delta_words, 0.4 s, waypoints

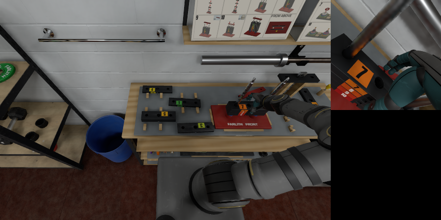R 443 641 442, 3 100 8, 7 -8 99, 68, tips 13 -1 104, 18 79 106, 3 80 106. Base. Head 0 57. Camera 787, 0 84 54, 100 0 0

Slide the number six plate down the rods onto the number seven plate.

R left 4 up 21 near 62 ccw 2 close 1t500500501i500501500m500501500 B500500500
